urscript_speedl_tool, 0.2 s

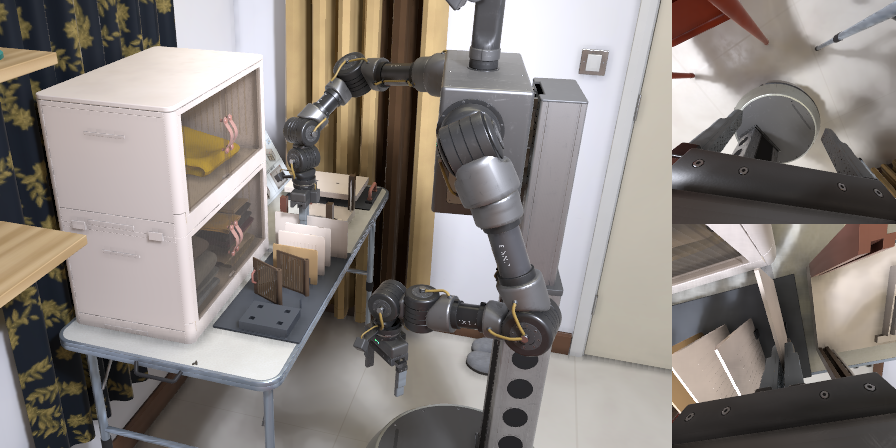R -82 899 1831, 0 100 0, 29 0 96, 4. L 127 1015 1267, 0 100 1, -52 -1 86, 110. Base. Camera 1006, 1 44 90, 100 -2 0

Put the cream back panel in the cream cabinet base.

speedl(in_tool([0.000, 0.000, -0.111, 0.00, 0.00, 0.00]), a=5) # right
rq_move(254) # right
speedl(in_tool([0.000, 0.000, 0.000, 0.00, 0.00, 0.00]), a=5) # left
rq_move(0) # left
set_base([0.000, 0.000, 0.00])
